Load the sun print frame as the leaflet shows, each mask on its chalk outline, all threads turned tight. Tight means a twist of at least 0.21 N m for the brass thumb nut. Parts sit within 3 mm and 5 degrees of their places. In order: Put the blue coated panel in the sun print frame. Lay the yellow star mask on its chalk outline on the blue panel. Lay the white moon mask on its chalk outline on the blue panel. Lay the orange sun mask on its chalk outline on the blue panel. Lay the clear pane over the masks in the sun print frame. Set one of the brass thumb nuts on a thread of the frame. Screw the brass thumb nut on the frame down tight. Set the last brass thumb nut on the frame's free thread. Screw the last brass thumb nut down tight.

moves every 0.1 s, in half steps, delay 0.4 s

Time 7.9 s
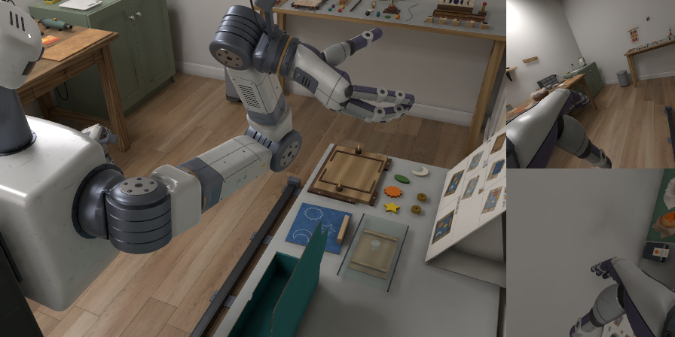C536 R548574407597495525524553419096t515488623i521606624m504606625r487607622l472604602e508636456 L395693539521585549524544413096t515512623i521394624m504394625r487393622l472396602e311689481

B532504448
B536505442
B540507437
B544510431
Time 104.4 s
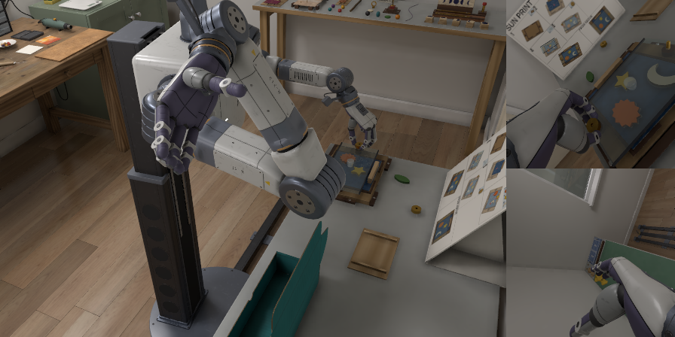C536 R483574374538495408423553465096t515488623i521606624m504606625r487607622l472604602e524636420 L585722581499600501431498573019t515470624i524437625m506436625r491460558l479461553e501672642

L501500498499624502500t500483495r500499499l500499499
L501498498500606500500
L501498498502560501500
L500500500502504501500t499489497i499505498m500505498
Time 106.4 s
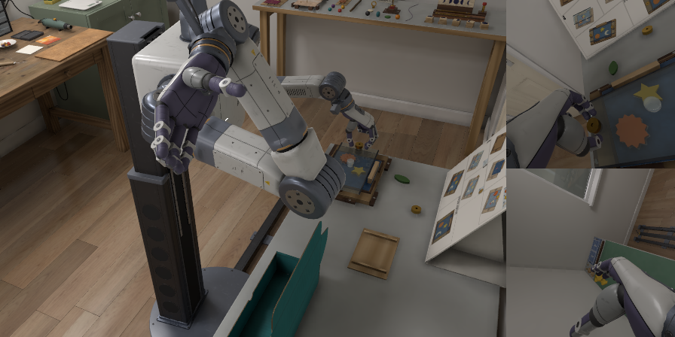C536 R483574374538495408423553465096t515488623i521606624m504606625r487607622l472604602e524636420 L585722581500600500401500512034t515478624i523429625m507428625r490460564l479461558e491692625

Lt500501500i500504500m500506500
Li500505500m500500499
Lt500494499i500502500m500503499l501500499
L499502497501528503500t501486497i499504498m499506497r500500497l501500497
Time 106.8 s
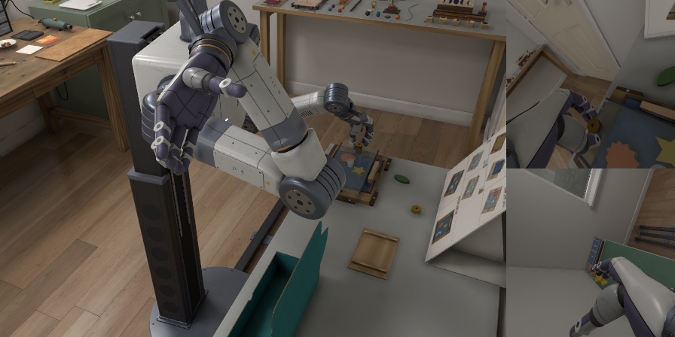C536 R483574374538495408423553465096t515488623i521606624m504606625r487607622l472604602e524636420 L586722581501600499417500444024t515473625i523434625m507434626r490460566l478461560e495706601

L500502500501572503500t501482495i499507497m499508497e476464588
L499500502500608500500t501487497i499506498r500500497
L499500502498620499500t501488497m500506498r500500497l501500497
L500500500498622499500t501487496i499507498m500507497r500500497
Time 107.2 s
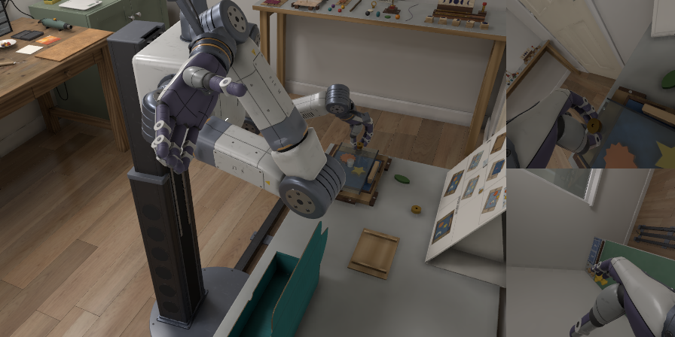C536 R483574374538495408423553465096t515488623i521606624m504606625r487607622l472604602e524636420 L586722581501600500418501442023t515474625i524436626m507436625r490460566l479461560e495706600

L500500500499620502500t500485495i499509497m500508497r500500497e530390621
L500500500499620502500t500483495i499510497m500509497r500500497l500500498
L500500500497618501500l500500498e567406569
L500500500497616501500r500499497l500500498
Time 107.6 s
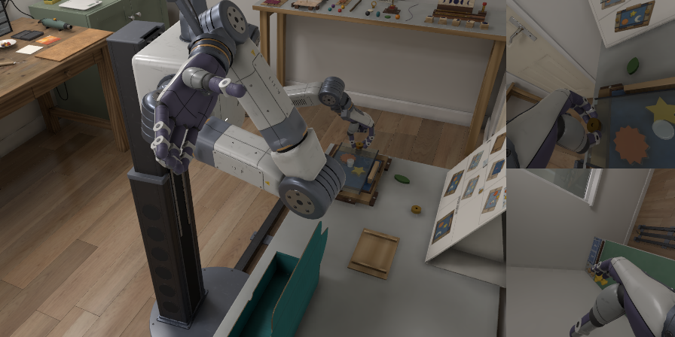C536 R483574374538495408423553465096t515488623i521606624m504606625r487607622l472604602e524636420 L585722581500600501400500501020t516471624i524436625m506437625r490460563l479461557e491695621

L500500500498620499500l500499498e585464505
L500500500500620500500
L500500500499622502500r499499499
L500500500499622502500
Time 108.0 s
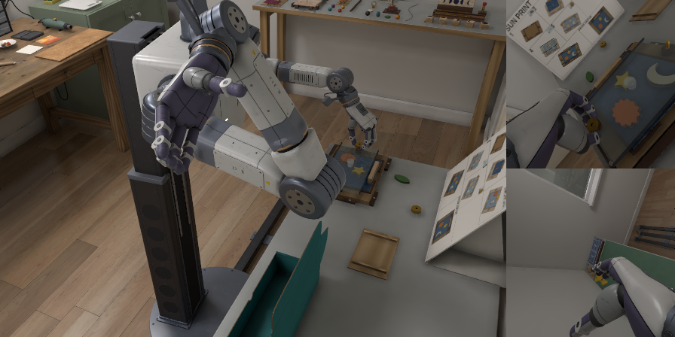C536 R483574374538495408423553465096t515488623i521606624m504606625r487607622l472604602e524636420 L585722581499600501432499573019t515471624i524436625m506437625r491460559l479461554e501674641

L500500500499622502500t500486496i498507498m500507497r499499499l500499499
L500498500499596502500t500484495i498508497m500508496r500499499
L500498500500554500500t500485496i498507498m500507497
L500498500500492500500t500493498i499504499m500504499
